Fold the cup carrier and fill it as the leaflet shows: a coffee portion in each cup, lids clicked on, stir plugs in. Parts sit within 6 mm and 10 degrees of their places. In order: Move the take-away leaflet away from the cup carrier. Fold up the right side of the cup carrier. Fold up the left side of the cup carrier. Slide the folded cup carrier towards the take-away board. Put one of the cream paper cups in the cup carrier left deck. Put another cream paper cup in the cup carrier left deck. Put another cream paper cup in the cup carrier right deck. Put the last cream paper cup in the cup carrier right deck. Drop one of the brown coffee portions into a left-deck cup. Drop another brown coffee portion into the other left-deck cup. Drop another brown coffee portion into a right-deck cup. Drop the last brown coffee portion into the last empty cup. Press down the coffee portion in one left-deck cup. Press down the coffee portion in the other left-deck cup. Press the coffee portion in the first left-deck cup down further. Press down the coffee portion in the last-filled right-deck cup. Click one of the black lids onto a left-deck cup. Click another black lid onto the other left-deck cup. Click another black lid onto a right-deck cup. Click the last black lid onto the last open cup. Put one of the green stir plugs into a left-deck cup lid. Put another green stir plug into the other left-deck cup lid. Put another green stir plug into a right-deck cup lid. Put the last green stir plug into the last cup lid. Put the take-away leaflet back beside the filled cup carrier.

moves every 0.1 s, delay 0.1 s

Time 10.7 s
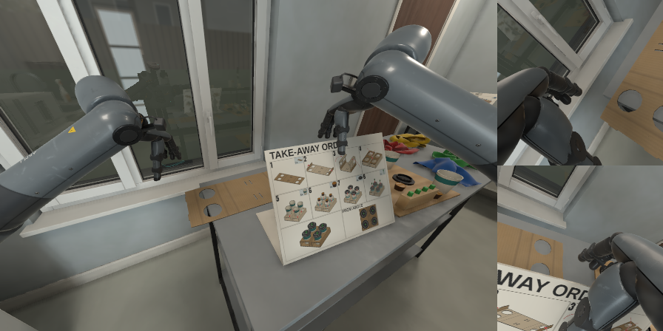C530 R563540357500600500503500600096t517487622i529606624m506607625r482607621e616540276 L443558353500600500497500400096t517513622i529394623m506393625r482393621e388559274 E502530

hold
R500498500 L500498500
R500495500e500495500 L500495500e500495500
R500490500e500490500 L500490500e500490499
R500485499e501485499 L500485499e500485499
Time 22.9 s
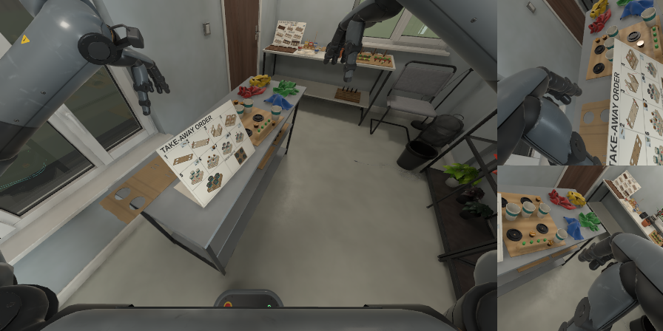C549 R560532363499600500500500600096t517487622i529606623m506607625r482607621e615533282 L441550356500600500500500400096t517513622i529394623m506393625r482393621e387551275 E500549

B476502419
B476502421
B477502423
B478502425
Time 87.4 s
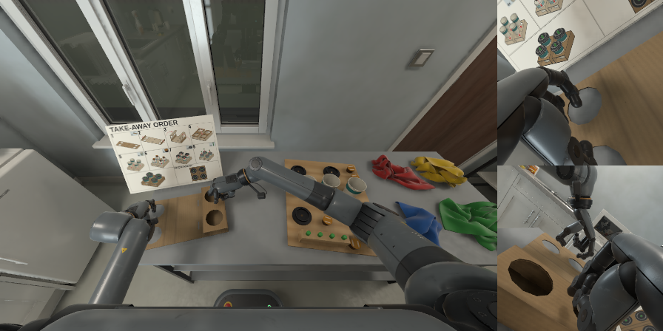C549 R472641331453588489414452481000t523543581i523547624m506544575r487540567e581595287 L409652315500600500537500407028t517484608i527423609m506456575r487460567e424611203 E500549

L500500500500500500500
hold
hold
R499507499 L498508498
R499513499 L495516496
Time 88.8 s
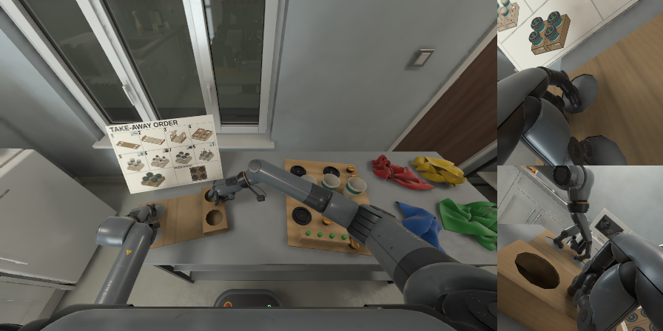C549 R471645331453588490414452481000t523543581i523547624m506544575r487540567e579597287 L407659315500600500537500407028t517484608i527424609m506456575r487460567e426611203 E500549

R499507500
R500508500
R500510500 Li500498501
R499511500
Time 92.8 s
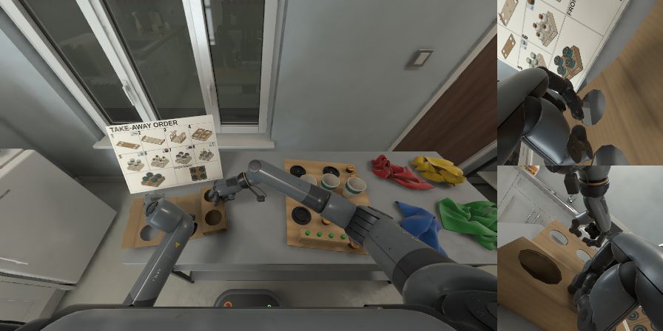C549 R471646331452587489415451481000t523544581i524550625m506544575r487540567e577597287 L415643317450586488536508407000t518464604i525446603m506455564r487458557e428616214 E500549

L486513498503500486500t498510504i500495506m500501511r500502510
L491509500502500491500t498508505i500498506
Lt499505504i500500504
Lt500499501i500503501
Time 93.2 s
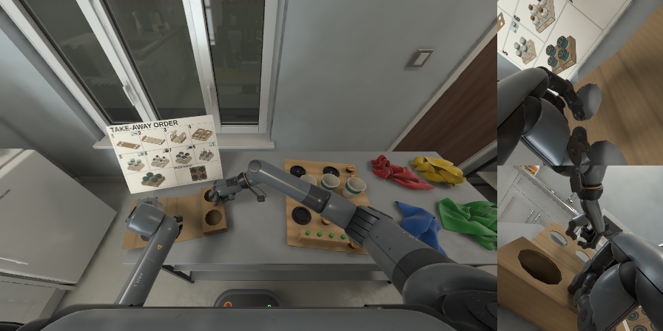C549 R471646332452587489415451481000t523544581i524550625m506544575r487540567e578598287 L411647316465593491537505407001t517468607i525444608m506457573r487460566e427614209 E500549

Lt500495500i500505500
L500499502499500502500t500494500
L502496503499500505500t500495500
L500499503500501502500t500496500
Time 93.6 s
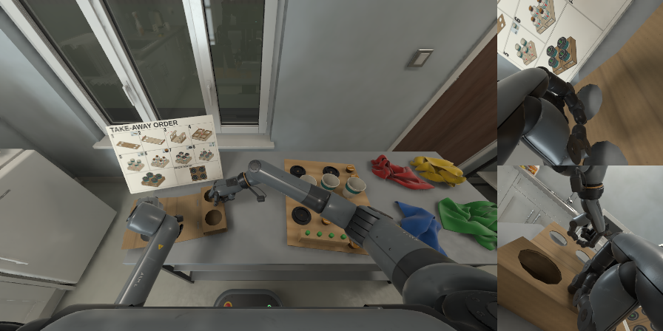C549 R471646332452587489415451481000t523544581i524550625m506544575r487540567e577598287 L412646316463592491536506407000t517463608i524449609m506456575r487460567e427614210 E500549

L494507501501501494500t500496500
Ri500503500 L490512500502500489500t500499499i500501499
L491511500502500490500t501498498i500503498m500500497r500500497
Ri500503500 L494507500501500494500
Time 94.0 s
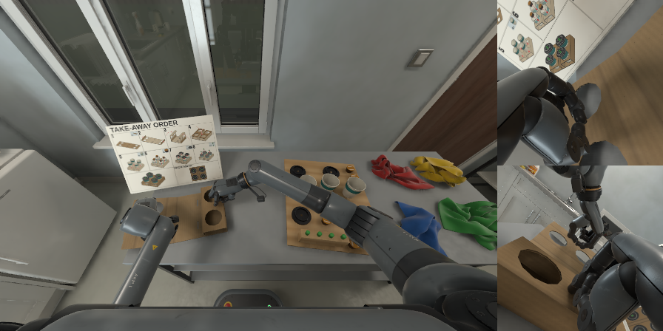C549 R471646332452587489415451481000t523544581i524550625m506544575r487540567e577598287 L410649316471595493536505407000t517461608i524449609m506456574r487460567e426614208 E500549

Lm500500497r500500497
Lt500498499i500502499m500500497r500500498
Lr500499498
L499502502
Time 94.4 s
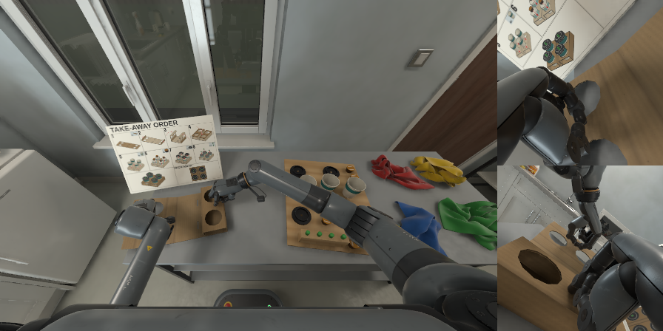C549 R471646331452587489415451481000t523544581i524550625m506544575r487540567e577598287 L409650315474596494536504407000t517461607i524450608m506456570r487460563e426613207 E500549

Lt500501500i500499500
Lt500509503i501489502m500500502r500501502
Lt500518502i502478501m500500505r500501504
Lt500521500i502476500m500500505r500501505
Ri500503500 Lr500500503
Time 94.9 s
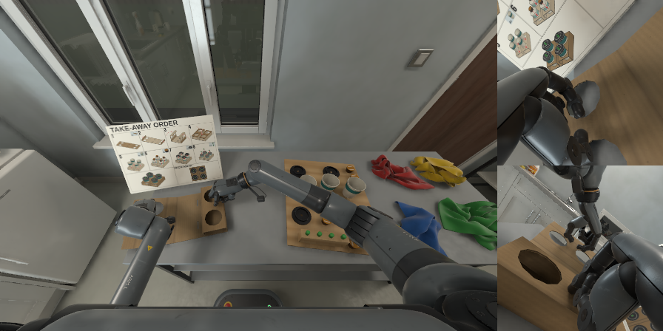C549 R471646332452587489415451481000t523544581i524550625m506544575r487540567e577598287 L409650316474596494536504407018t517477609i526430610m506456574r487460566e426613207 E500549

Lt500507499
hold
hold
L499495501
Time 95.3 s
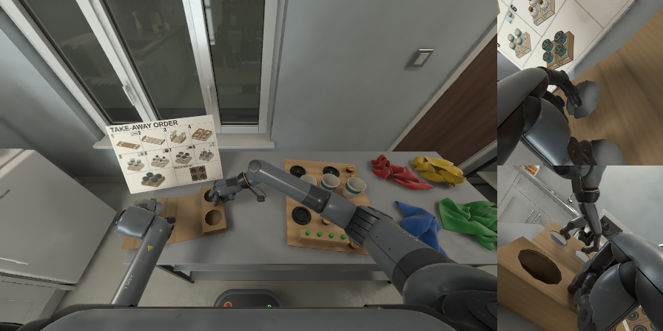C549 R471646332452587489415451481000t523544581i524550625m506544575r487540567e577598287 L409650316474596494536504407028t517484608i527423609m506456575r487460567e426613207 E500549

L499483501
L499476502
Ri500503500 L498477502500499500500
Ri500503500 L498483502
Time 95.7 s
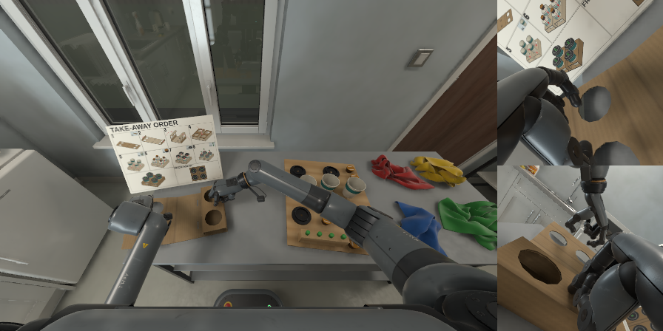C549 R471646332452587489415451481000t523544581i524550625m506544575r487540567e577598287 L409641315474596494537504407028t517484608i527423609m506456575r487460567e425613209 E500549

Ri500503500
Ri500503500
Ri500503500
Ri500503500 L499501502
Ri500503500 Lt500501501i500499502m500500501
Ri500503500 Lt500505507i500493509m500499511r500501505
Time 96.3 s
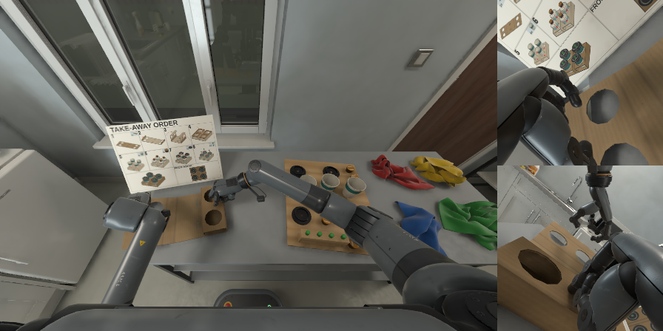C549 R471646332452587489415451481000t523544581i524550625m506544575r487540567e577598287 L409638315474596494537504407028t517484608i527423609m506456575r487460567e425614209 E500549

Ri500503500 Lt500514514i501482515m500488532r500499524
Ri500503500 Lt500523512i502478511m500460545r499473549
Ri500503500 Lt500523506i501484505m500441535r496446548
Ri500503500 Lm500450516r495437526
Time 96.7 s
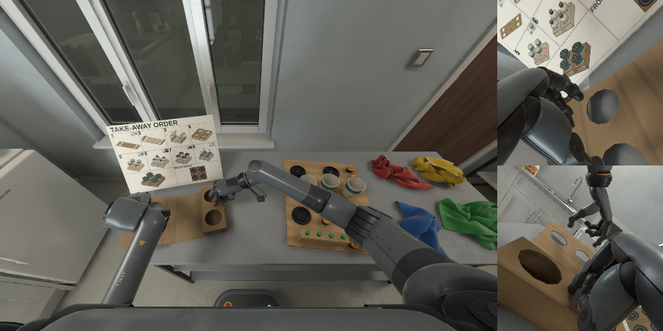C549 R471646332452587489415451481000t523544581i524550625m506544575r487540567e577598287 L409638316474596494537504407070t517503622i528401624m506432618r487448608e425614209 E500549

Ri500503500 Li500496499m500477501
Ri500503500 Lm500491499r498481497
Ri500503500
Ri500503500 Lr500498499
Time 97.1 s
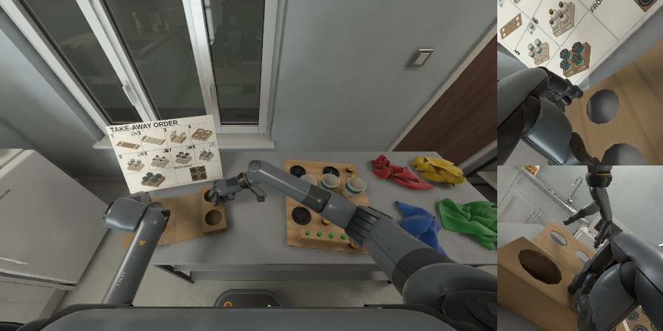C549 R471646332452587489415451481000t523544581i524550625m506544575r487540567e577598287 L409638316474596494537504407096t517513622i529398625m506394624r482394621e425614209 E500549

Ri500503500 L498500501500503499500t500495502i500503500m500508500r500505500
Ri500503500 L496498501499507498500t500489502i499509500m500512500r501511500
L494497500497512497500i499510499m500512500r501512500
L492495500496515496500t500489500m500512500r501512500
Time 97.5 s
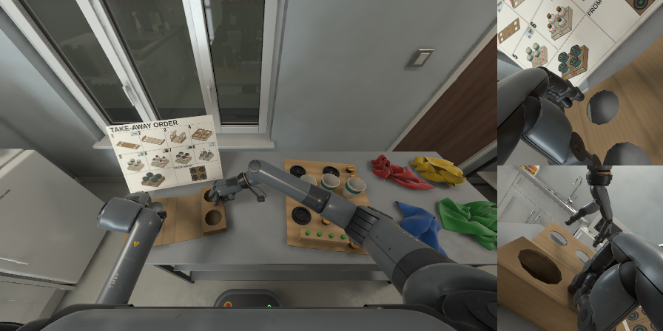C549 R471646332452587489415451481000t523544581i524550625m506544575r487540567e577598287 L408637315475597495527502404081t517504624i528408626m506404625r483403621e422612208 E500549

L492494500496517496500t500489500i499506499m500512500r501512500
L492494501496517495500t500490500i499510500m500512500r501512500
L491494500495517495500t500488500i499513500m500512500r501512500
L491494500496517496500t500489500i499511500m500505500r501510500
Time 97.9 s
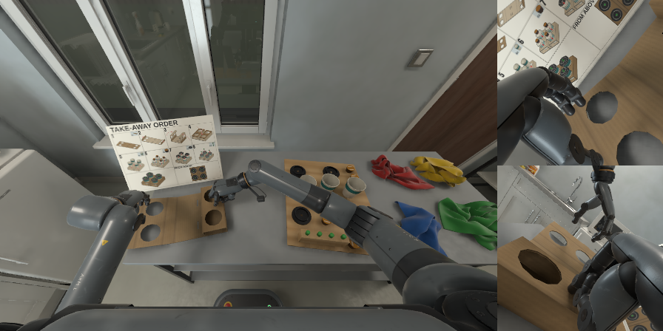C549 R471646332452587489415451481000t523544581i524550625m506544575r487540567e577598287 L405634315480598495501495400055t517491624i527419625m506419625r484418621e413607207 E500549

L492494500496517496500t500491500i500505500m500505500r500505500
L492494501496517495500t500499500m500502500r500503500
Ri500502500 L492495501496518495500t501490498i499507499m500506499
L492496500497518495500t500498500i500501500m500502500
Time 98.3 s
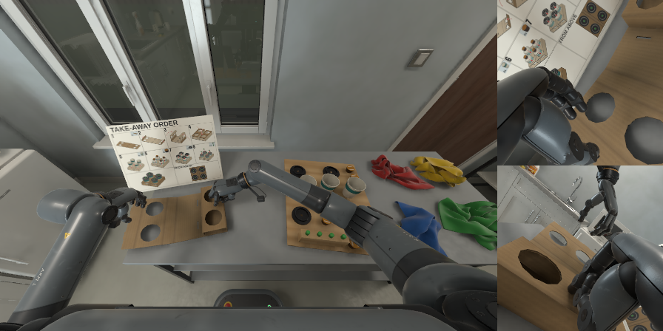C549 R471646332452587489415451481000t523544581i524550625m506544575r487540567e577598287 L403631314485599494474490404041t517482624i526426624m506424624r485424621e404601208 E500549

L492497500498517495500t500492499i500505500m500503500
L492498500499517494500t499503500i500497500m500499500
L492500500500517493500t500503500m500499500
L492502500501517493500i500497500
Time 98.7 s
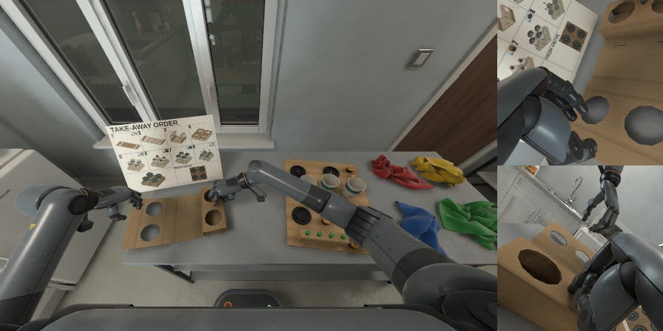C549 R471646332452587489415451481000t523544581i524550625m506544575r487540567e577598287 L400630313492600496448492415038t517480623i526426624m506426624r485425621e399598210 E500549

L492503500502516493500
Ri500503500 L491504500503516493500
Ri500503500 L491506500503516492500
L492506500503516492500
